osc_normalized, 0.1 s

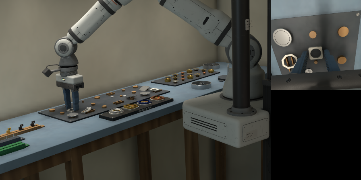R 463 474 19, 0 0 -100, 98 18 0, 39. Camera -1034 1130 454, 82 -52 -23, -54 -84 -6

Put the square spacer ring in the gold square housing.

[-0.002, -0.001, -0.008, 0.000, 0.000, 0.000, 0.29]
